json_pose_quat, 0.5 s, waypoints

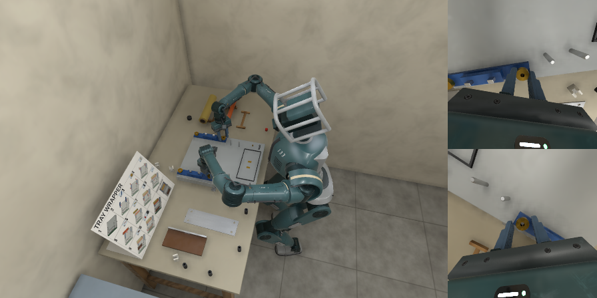R 401 -251 72, -9 17 -98, 87 50 0, 38. L 473 21 71, 1 0 -100, -79 61 0, 24. Base. Camera 333 847 1334, 4 -62 -78, -100 -1 -5
{"right": {"position": [0.401, -0.251, 0.072], "rotation": [0.081, -0.500, -0.861, -0.050], "gripper": 0.038}, "left": {"position": [0.473, 0.021, 0.071], "rotation": [0.004, -0.442, 0.897, -0.001], "gripper": 0.024}, "base": [0.000, 0.000, 0.000]}

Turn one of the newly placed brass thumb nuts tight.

{"right": {"position": [0.401, -0.251, 0.071], "rotation": [0.003, -0.500, -0.866, 0.000]}, "left": {"position": [0.473, 0.021, 0.070], "rotation": [0.003, -0.442, 0.897, -0.001], "gripper": 0.015}}
